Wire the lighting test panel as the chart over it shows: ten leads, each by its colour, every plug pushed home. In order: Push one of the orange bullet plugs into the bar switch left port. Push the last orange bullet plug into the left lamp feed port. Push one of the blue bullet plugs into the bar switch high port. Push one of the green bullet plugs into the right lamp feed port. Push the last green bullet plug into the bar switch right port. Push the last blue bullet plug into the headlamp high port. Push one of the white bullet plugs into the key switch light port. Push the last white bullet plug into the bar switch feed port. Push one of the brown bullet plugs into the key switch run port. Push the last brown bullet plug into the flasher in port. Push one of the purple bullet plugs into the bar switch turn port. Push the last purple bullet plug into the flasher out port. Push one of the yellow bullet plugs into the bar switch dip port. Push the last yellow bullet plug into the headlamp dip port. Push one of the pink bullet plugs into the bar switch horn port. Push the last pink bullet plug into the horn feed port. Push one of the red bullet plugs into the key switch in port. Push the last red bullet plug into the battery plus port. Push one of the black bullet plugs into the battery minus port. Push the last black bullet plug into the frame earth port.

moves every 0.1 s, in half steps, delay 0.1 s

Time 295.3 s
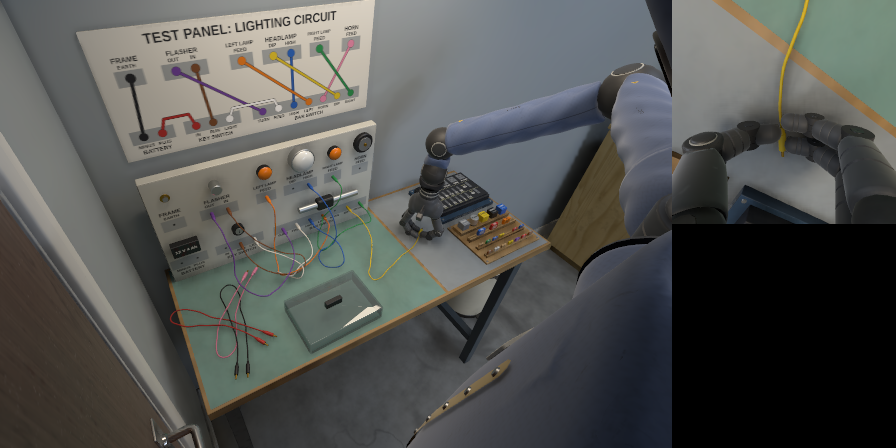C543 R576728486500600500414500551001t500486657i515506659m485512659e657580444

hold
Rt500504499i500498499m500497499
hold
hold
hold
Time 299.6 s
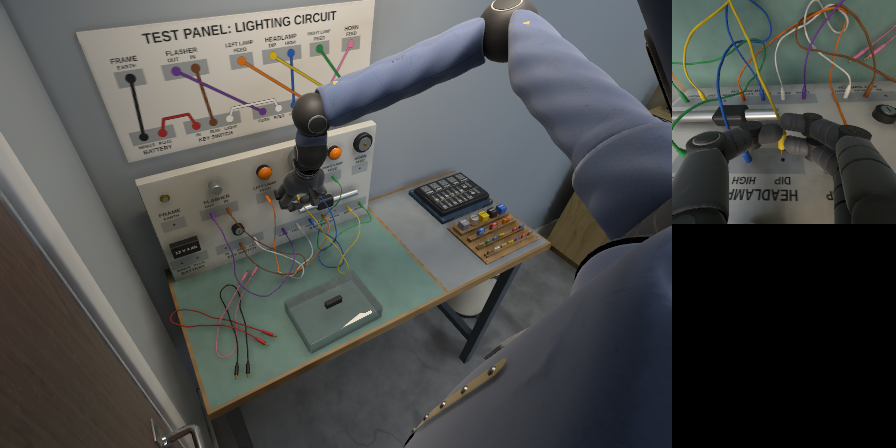C543 R476679468484591539408500462000t500487659i515504660m485511660e586553456

R490488510
R490492510
R494498508
R496500504
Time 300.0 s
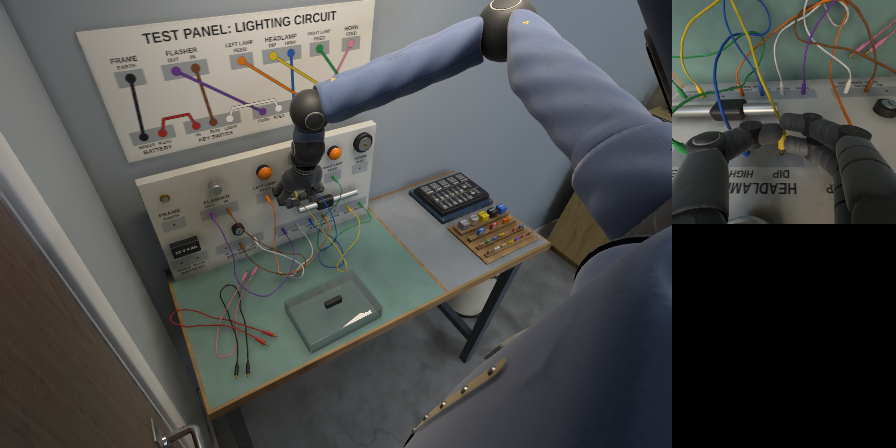C543 R474678471484591539408500462000t500487659i515504660m485511660e585553456

R496498504
R496498504
R496498506t500516490i500488492m500487493
Rt500518488i500486491m500485492
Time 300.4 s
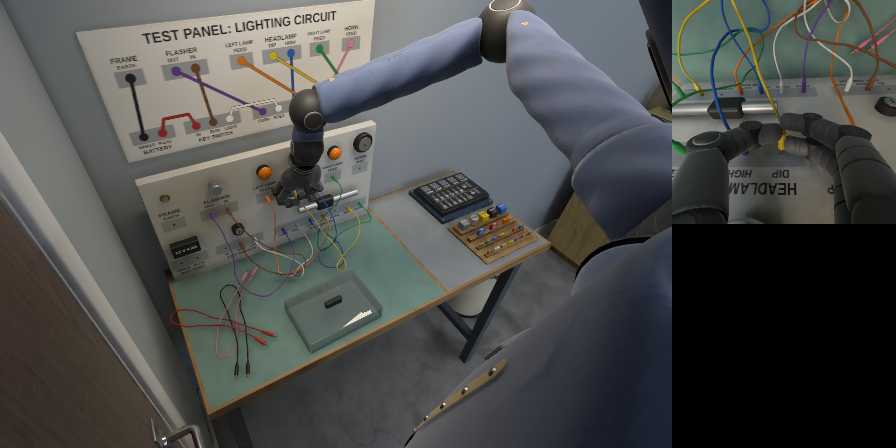C543 R474678472484591539408500462000t500487659i515504660m485511660e584554456

Rt500520486i500484489m500483490
Rt500523483i500482487m500481488
Rt500524482i500482486m500480487
Rm500479488
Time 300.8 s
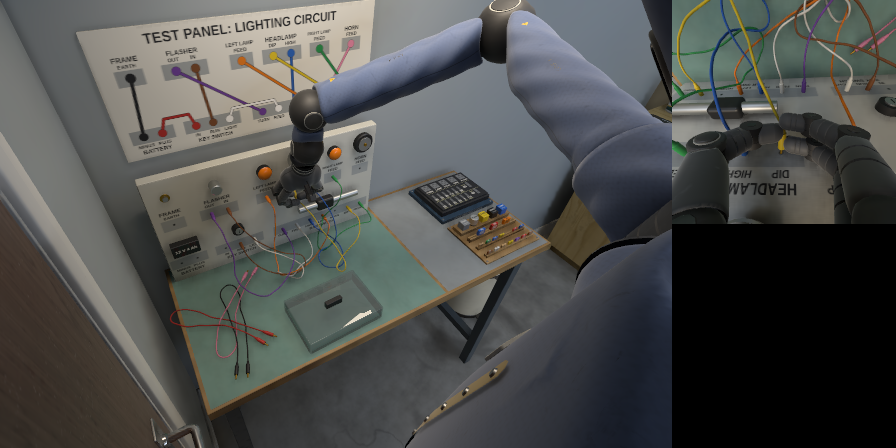C543 R474678472484591539408500462000t500488659i515503660m485511660e584554456

R500492502502500502500t500524481i500481486m500479487
R500490502506498504500t500525481
R500486502510496504500i500480485m500478486
R500478502512496504500
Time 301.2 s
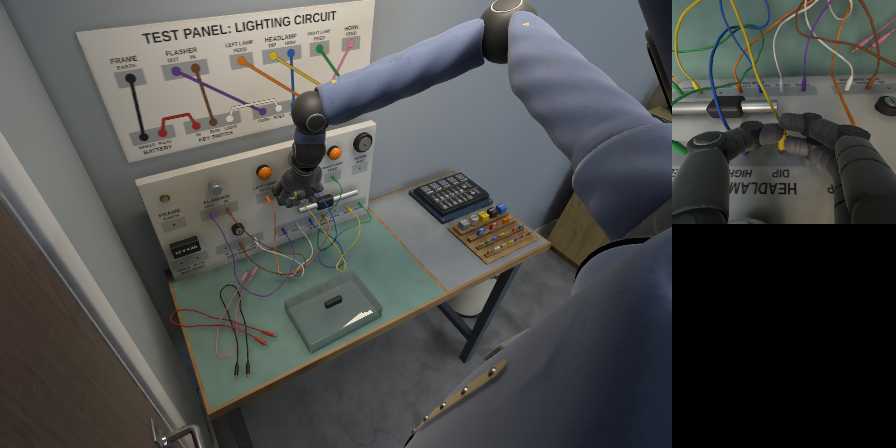C543 R474678472482589542408500461000t500488659i515503660m485511660e585554456

R498474504512498506500t500526480m500477485
R494474508510502506500
R490478510506504504500
R486482512504506502500i500480485m500475483e488494498
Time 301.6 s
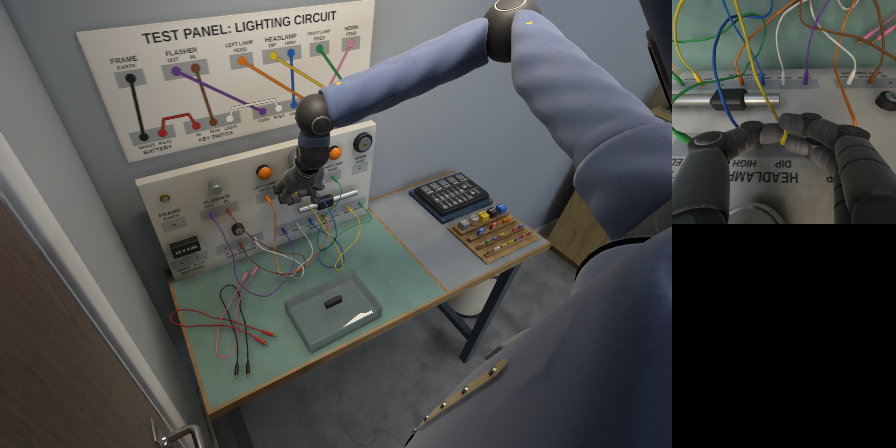C543 R474675473480586548408500461000t500488660i515503660m485512662e587553456

R482490514502508500500t500527478e476494497
R480494515502508500500i500479486m500486492
hold
R482494514502502502500
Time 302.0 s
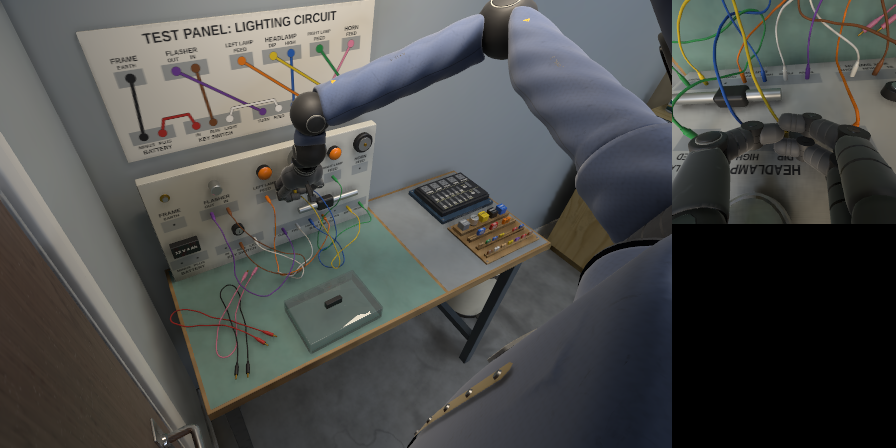C543 R474674474483585549406501465000t500489660i515503659m485499656e583552455

R482494514
hold
R482494512
R490494506
R500496498t500526479i500480487
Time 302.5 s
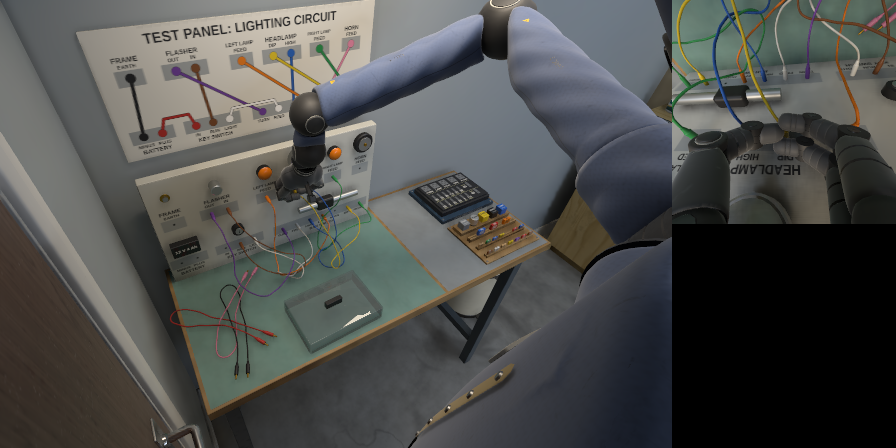C543 R474674474483585549406501466000t500489660i515503659m485498656e583552455

R500496496t500519485i500488491m500496496
Rt500504494i500503497m500509501
Rt500493499i500513501m500518504
Rt500491500i500514502m500518505
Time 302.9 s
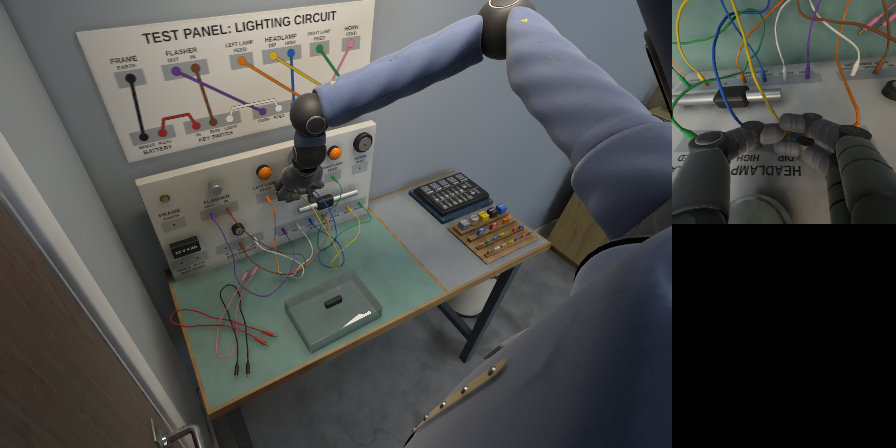C543 R474674474482585550406501466000t500489659i515504658m485500656e584552455

Rt500491500i500514503m500512503
Rt500496500i500506501
Rt500499500i500501500
Rt500501500
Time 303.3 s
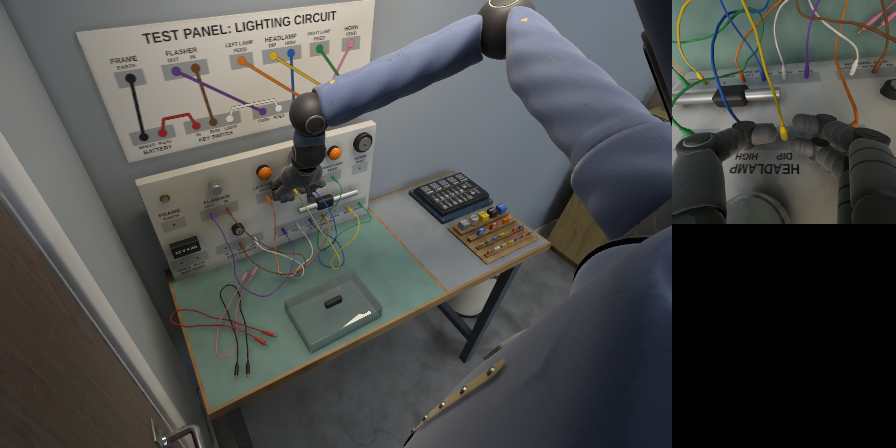C543 R474674474482585550406500466016t500480658i515519660m485517660e584552455

R502492494
R504486486
R507476474496500498500
R509468460492500496500
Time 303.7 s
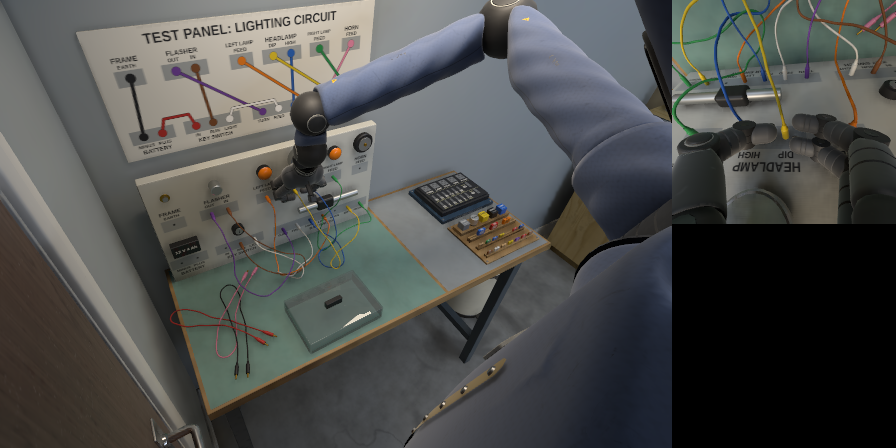C543 R475672472482585549406500465015t500480658i515518660m485518660e585550455

R498470438486500494500e492480496
R486478418482500492500e468480493
R473494403480498493500e454494493
R471510393482496492500e446508493
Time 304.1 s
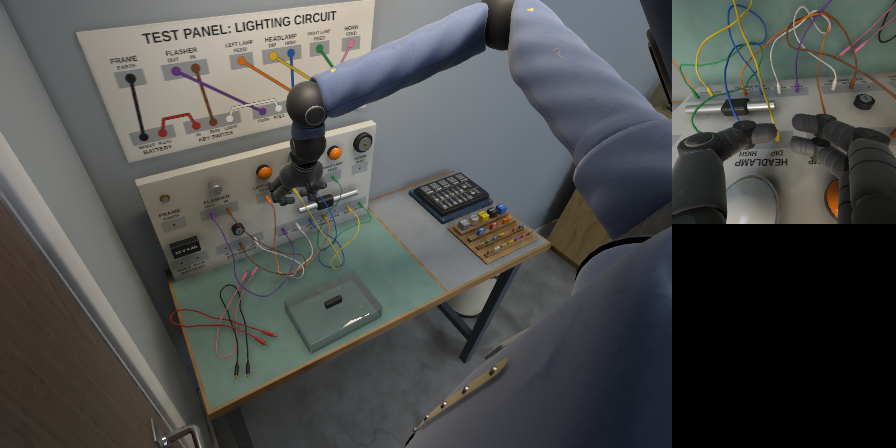C543 R474667458485591540406500465015t500480658i515518660m485518660e579546454

R481524388486494494500e452516495
R489534388490492494500e452520495
R483540392490490494500
R467546399488488494500
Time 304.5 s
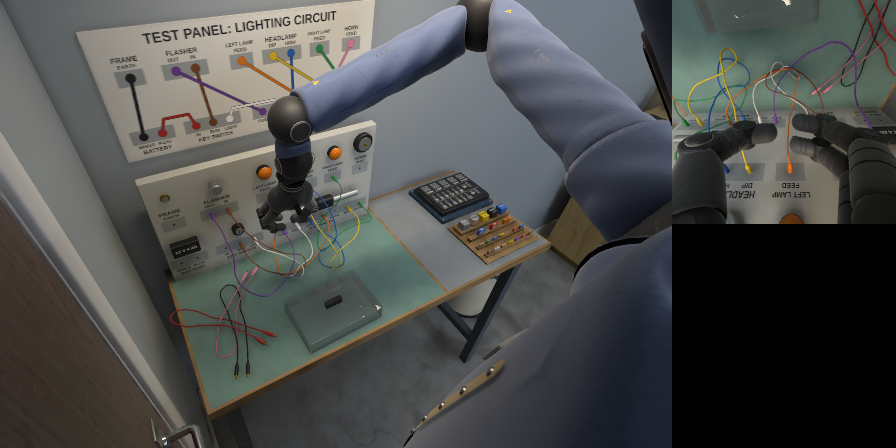C543 R470673436487594531408500461015t500480658i515518660m485518660e570548452

R452554409488486494500
R440560416488486494500e424548484
R436562418486486494500e423548480
R436560418488484494500e423552476
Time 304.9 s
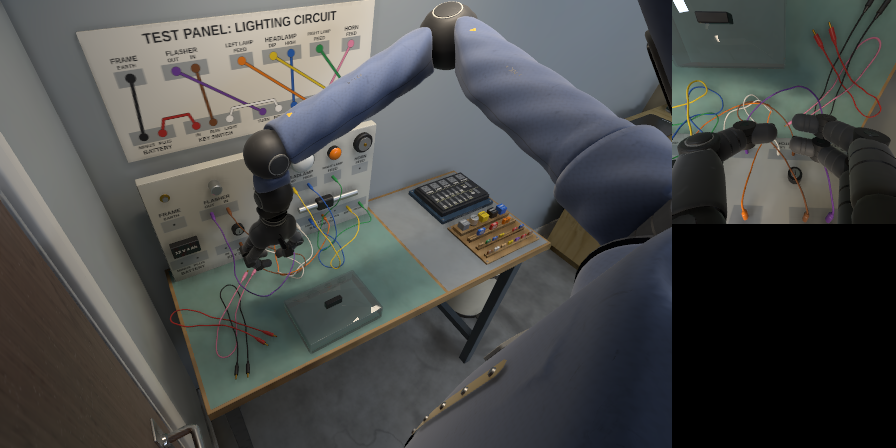C543 R460685416489597521412501452015t500480658i515518660m485518660e553557449

R438558418488484492500e423554472
R438558416488486492500e421552466
R438560416488486494500
R440560416490486494500
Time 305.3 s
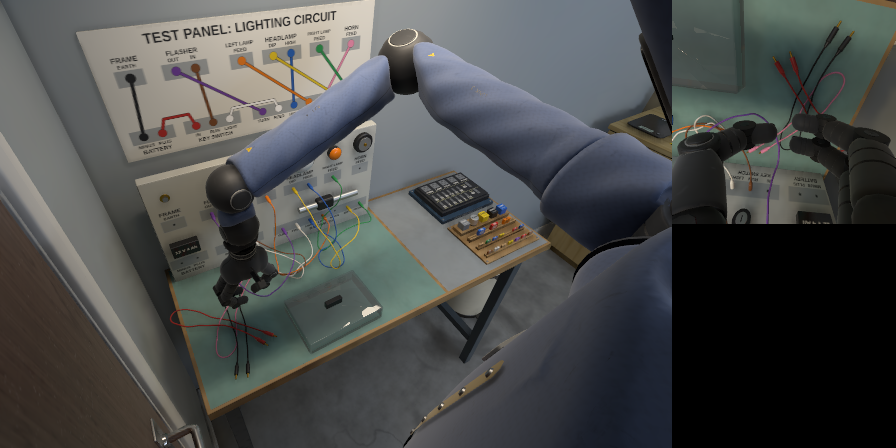C543 R444701395494599510419501441015t500480658i515518660m485518660e529571440

R444558415490486492500
R452558417490486492500e431552452
R464552433492490496500e447546459
R477546453496494498500e463540469
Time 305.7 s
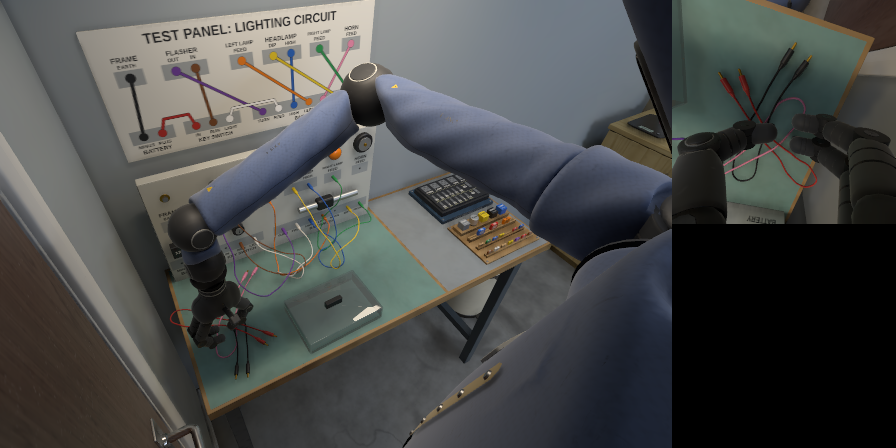C543 R433714377500600501426501433015t500480658i515518660m485518660e513582429

R491538474e484532484
R498520492
R500508498
R500500498500500500500
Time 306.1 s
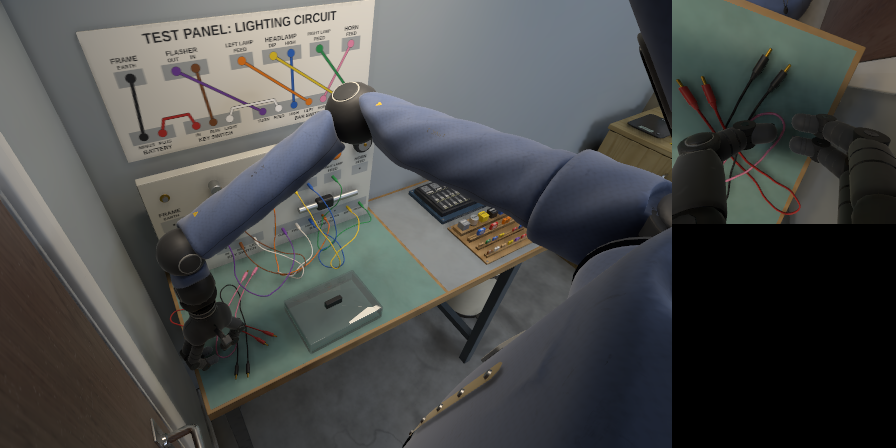C543 R430722373500600500427500432015t500480658i515518660m485518660e510586427

hold
hold
R498510498500488500500
R498522500500478500500
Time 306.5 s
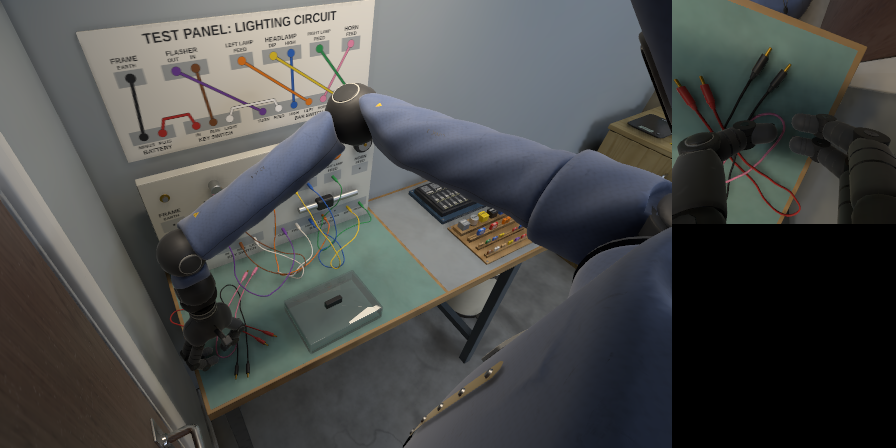C543 R430722373500600500427500432015t500480658i515518660m485518660e510586427

R498524498500486500500
R500520498
R500510498
hold
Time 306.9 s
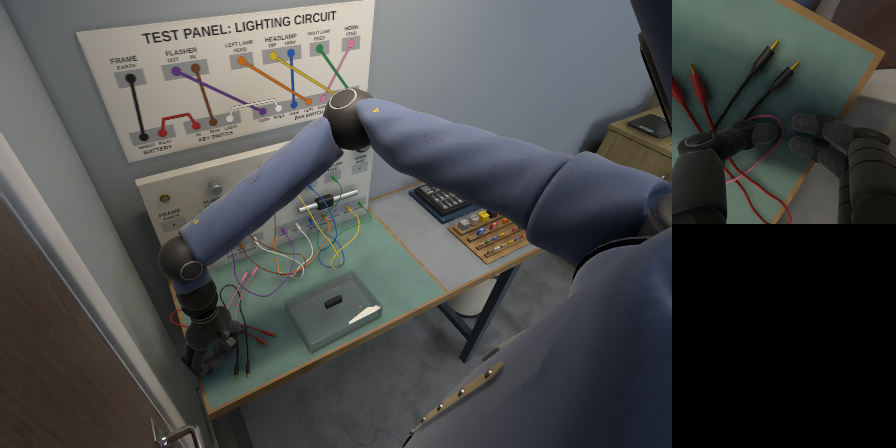C543 R430727373501600500434500425015t500481658i515518660m485518660e509589426

Rt500504500i500496500m500496500
R500500496i500495500m500495500
Rt500504500i500495500
R502500498500498500500t500503500i500495500m500495500
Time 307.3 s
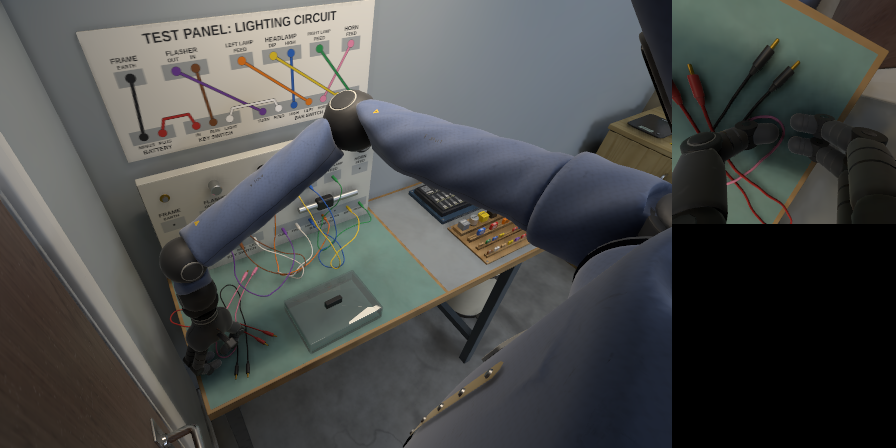C543 R430727373500600500434500425009t500483658i515515660m485515660e509589426

Rt500503500i500495500m500495500
R500500498t500503500i500495500
Rt500504500i500496500m500496500
hold
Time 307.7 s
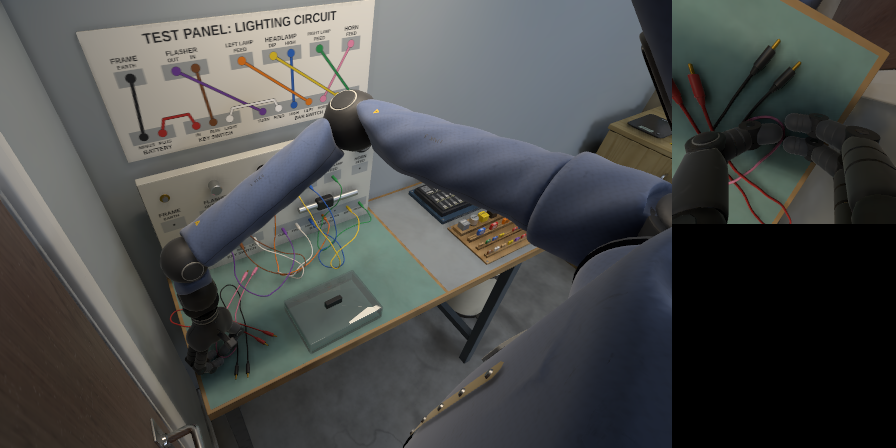C543 R430727373500600500435500424000t500487658i515509660m485509660e509589426

Rt500504501
Rt500500499i500499500
Rt500502498i500497499m500497499
Rt500504497i500495498m500496498
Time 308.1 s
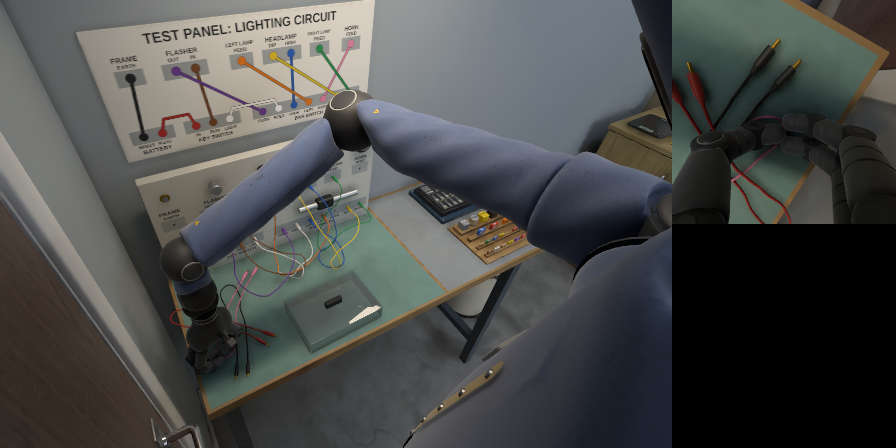C543 R430727373500600500435500424000t500491658i515507660m485507660e509589426

Rt500504498
hold
Rm500497499
hold
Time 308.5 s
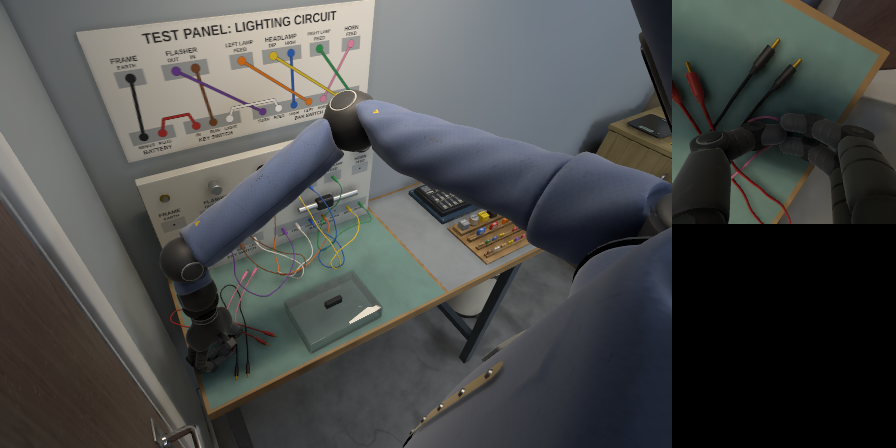C543 R430728373500600500435500424000t500491657i515505659m485506659e509589426

hold
R500492498
R500484498
R502468496
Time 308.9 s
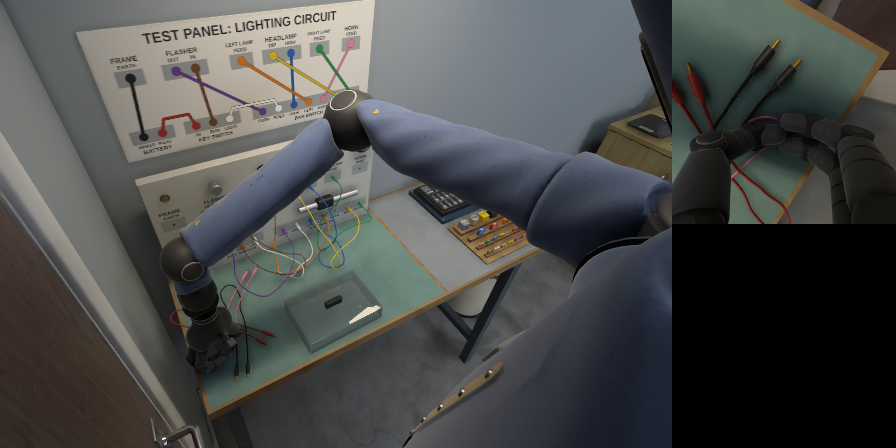C543 R430727373500600500435500424000t500491657i515505659m485505659e509589426

R502452496e500468504
R502434496e504456508
R502422496e508450510
R504416496
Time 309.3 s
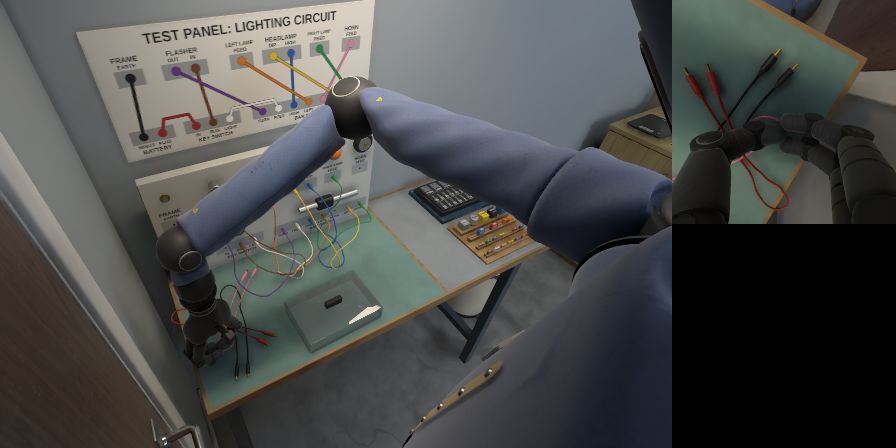C543 R431715373500600500435500424000t500491657i515505659m485505659e511579428

R504412498
R504414496
R502412498e508444504
R502412496e508440502
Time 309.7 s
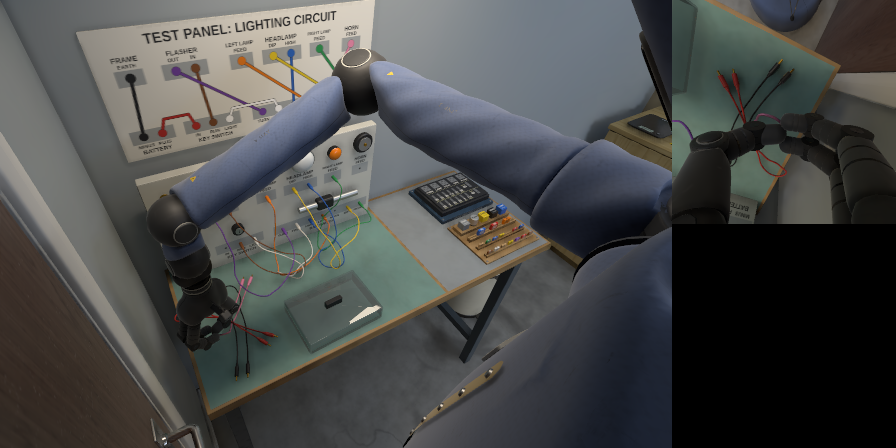C543 R432696373500600500435500424000t500491657i515505659m485505659e514566430

R504410496
R504408498
R506404502
R506398506e520438503
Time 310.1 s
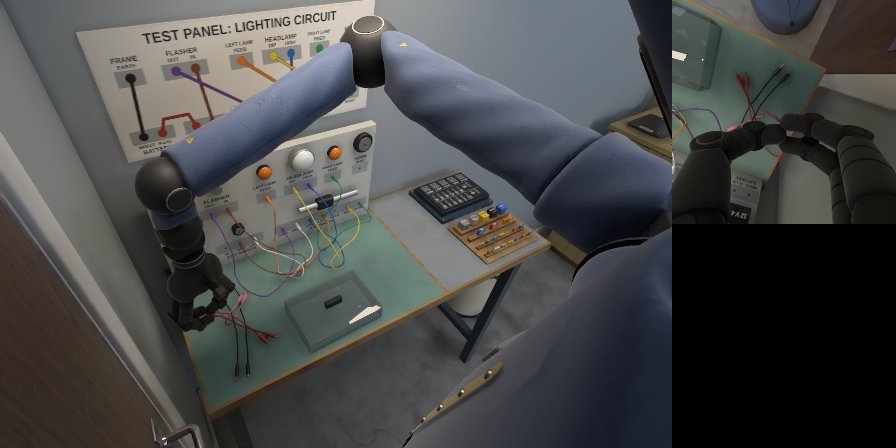C543 R432679373500600500435500424000t500491657i515505659m485505659e516557431

R506394508e522432501
R506392508e524434499
R506392508e526438499
R506392510e526436497
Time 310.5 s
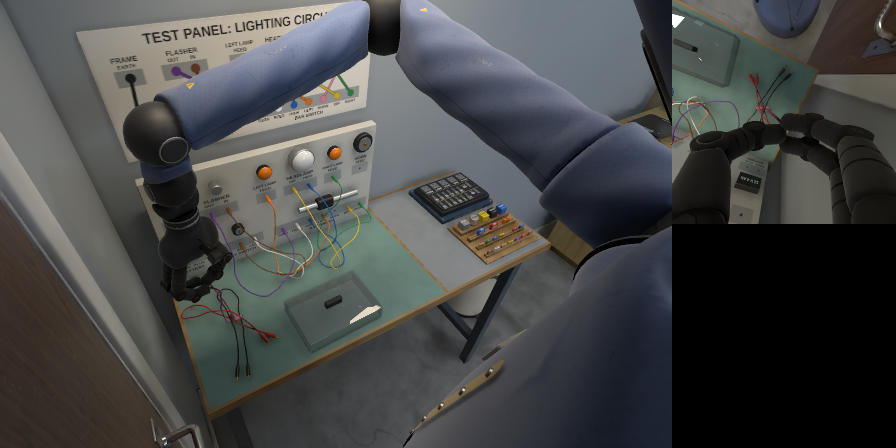C543 R434656375500600500435500424000t500491657i515505659m485505659e522542431

R506392510e526436495
R506400508e524440491
R506410506e525418479
R504430504e523408469
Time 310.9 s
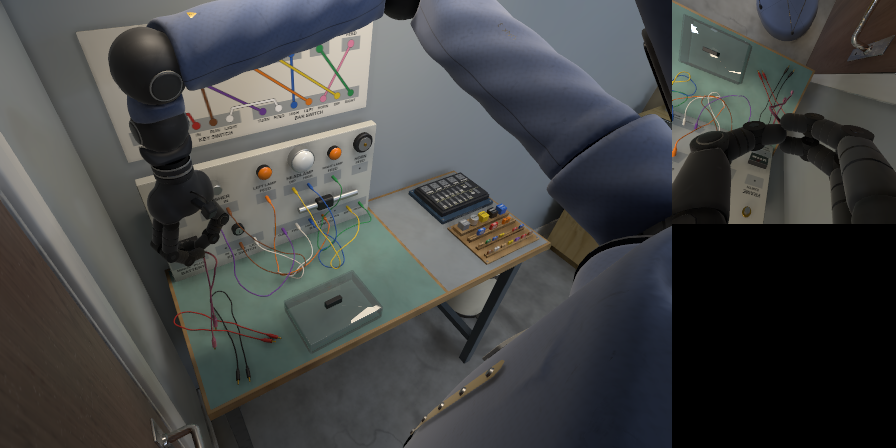C543 R435632378500600500435500424000t500491657i515505659m485505659e528527430

R502448500e519422471
R502472498e510458482
Re504488496
R498500500
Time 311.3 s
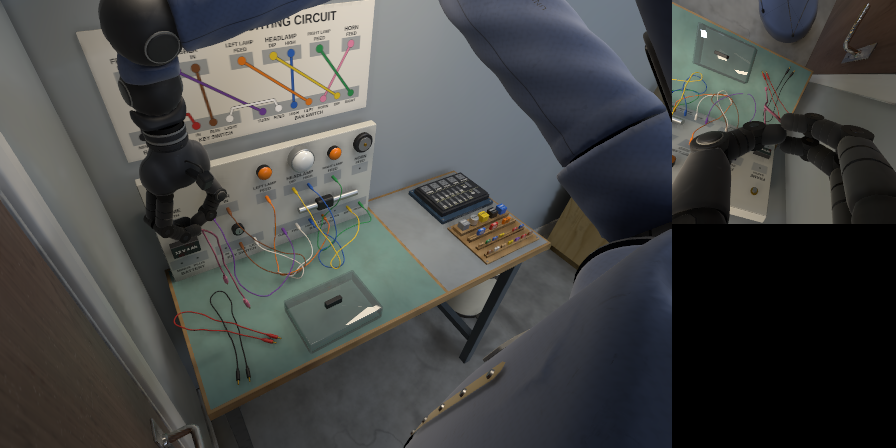C543 R436621379500600500435500424000t500491657i515505659m485505659e533510424

hold
R500498496
hold
hold
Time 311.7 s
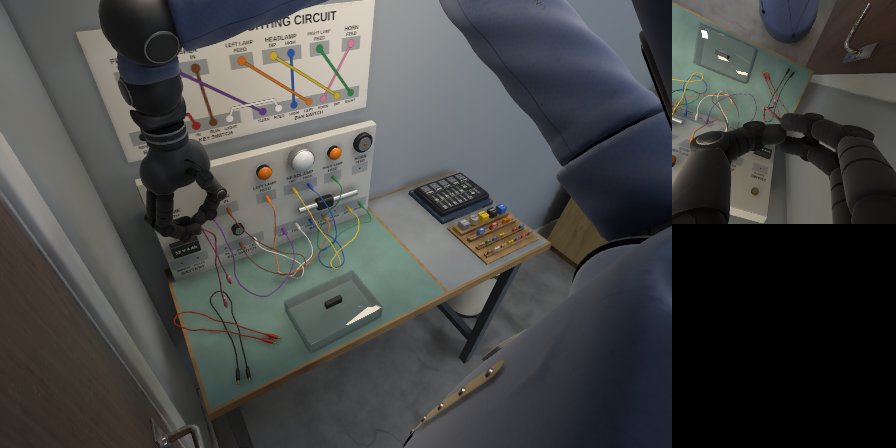C543 R436621380501600499435500424000t500491657i515505659m485505659e533510424

R500498492
hold
hold
hold
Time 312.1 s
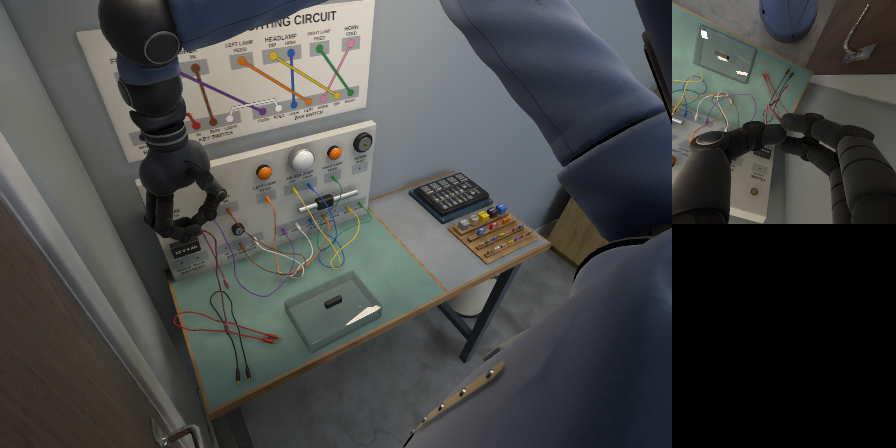C543 R436621379501600500435500424000t500491657i515505659m485505659e532510424

hold
R500496496
hold
hold
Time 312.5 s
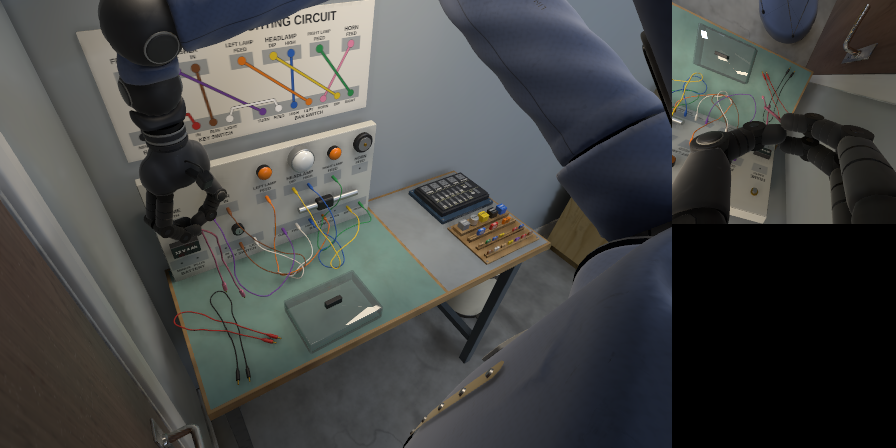C543 R436621379501600500435500424000t500491657i515505659m485505659e532510424

hold
hold
hold
hold
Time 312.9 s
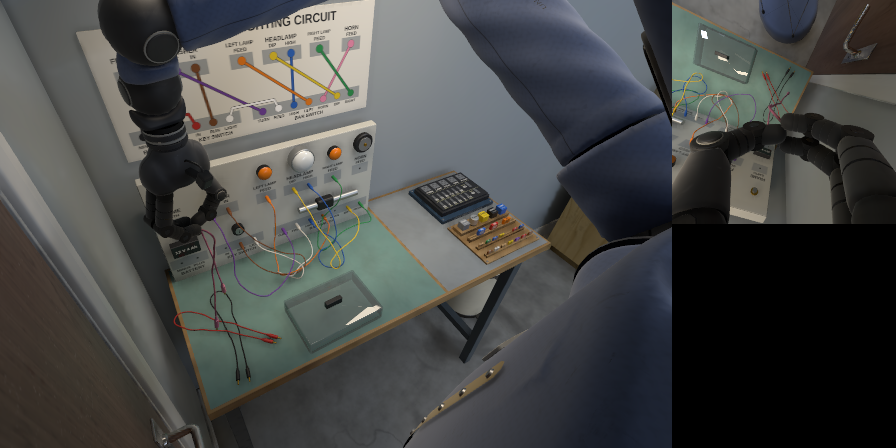C543 R436621379501600500435500424000t500491657i515505659m485505659e532510424

hold
hold
hold
hold
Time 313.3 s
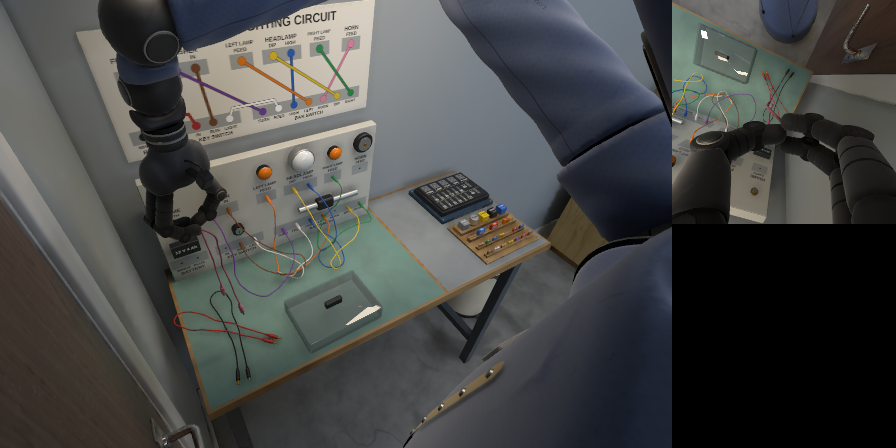C543 R436621379501600500435500424000t500491657i515505659m485505659e532510424

hold
hold
hold
hold
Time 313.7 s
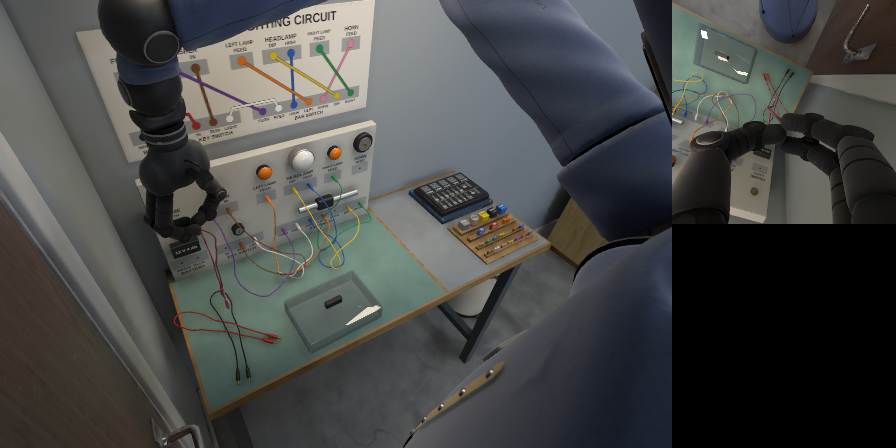C543 R436621379501600500435500424000t500491657i515505659m485505659e532510424

hold
hold
hold
hold
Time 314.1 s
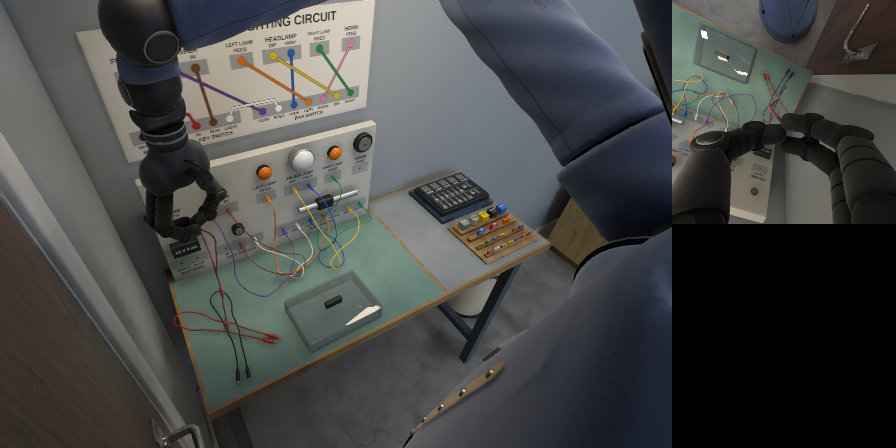C543 R436621379501600500435500424000t500491657i515505659m485505659e532510424

hold
hold
hold
hold
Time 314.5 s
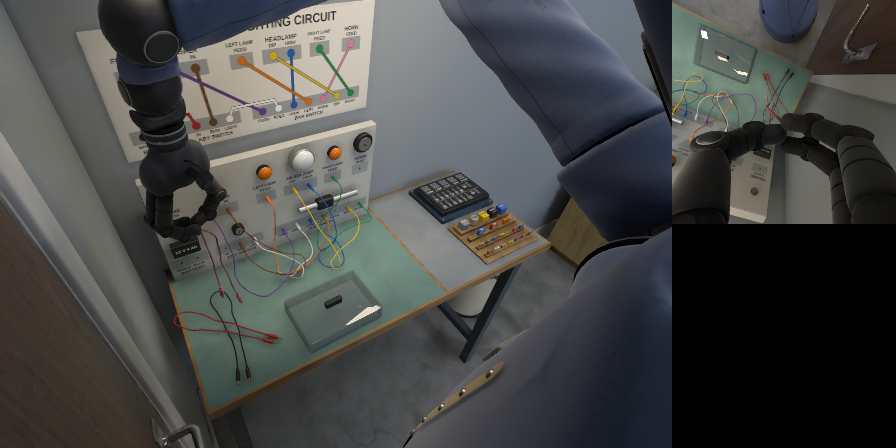C543 R436621379501600500435500424000t500491657i515505659m485505659e532510424

hold
hold
hold
hold
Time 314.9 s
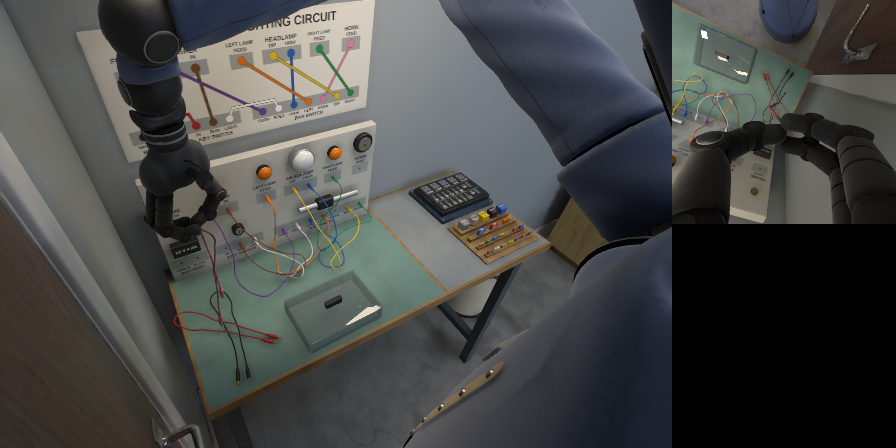C543 R436621379501600500435500424000t500491657i515505659m485505659e532510424

hold
hold
hold
hold
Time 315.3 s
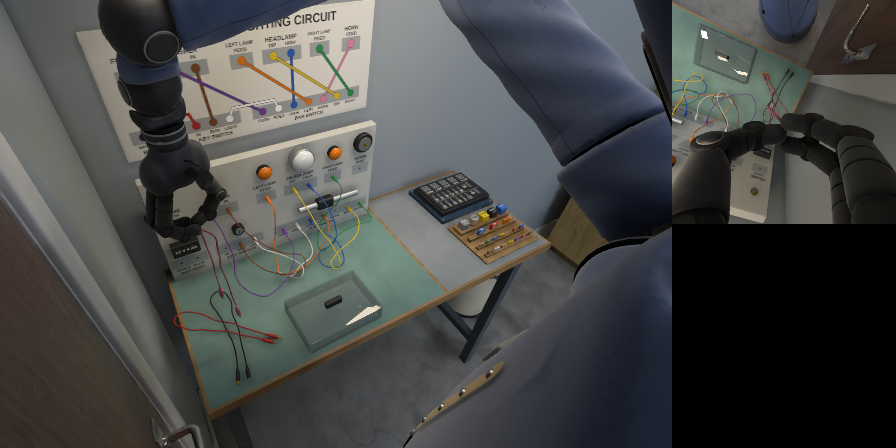C543 R436621379501600500435500424000t500491657i515505659m485505659e532510424

hold
hold
hold
hold
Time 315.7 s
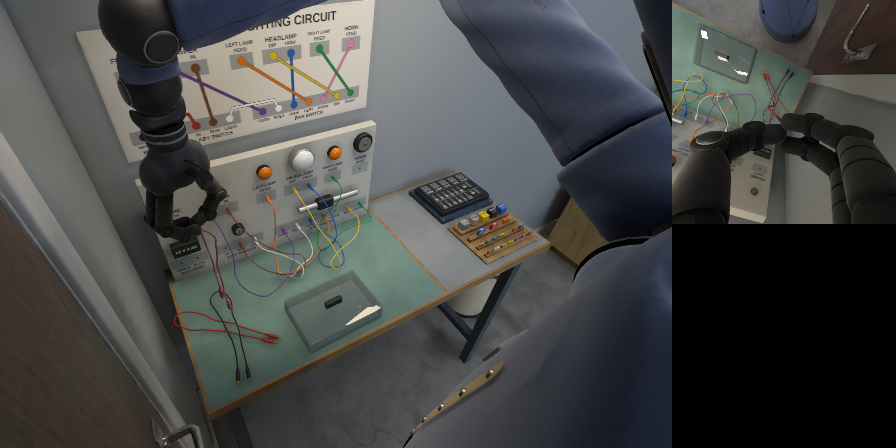C543 R436621379501600500435500424000t500491657i515505659m485505659e532510424

hold
hold
hold
hold
